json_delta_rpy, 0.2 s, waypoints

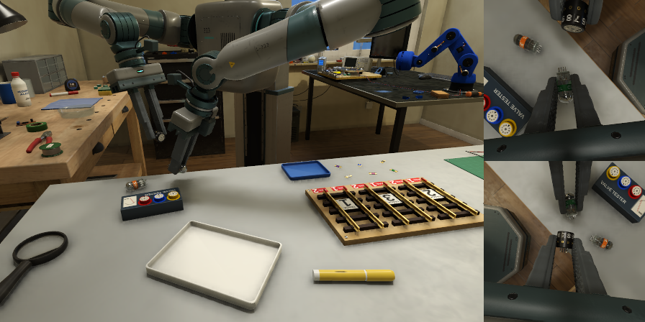R 516 138 121, -3 31 -95, 100 1 -3, 24. L 518 216 51, 14 -41 -90, -95 -31 0, 21. Camera 931 790 363, -69 -60 -40, -65 76 -2

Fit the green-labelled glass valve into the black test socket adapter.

{"right": {"position": {"x": -1.1, "y": 62.0, "z": 0.0}, "rotation": {"roll": 0.1, "pitch": -0.3, "yaw": -0.1}, "grip": 0.12}, "left": {"position": {"x": -1.4, "y": 52.9, "z": 43.7}, "rotation": {"roll": -2.8, "pitch": 0.3, "yaw": -9.0}, "grip": 0.09}}
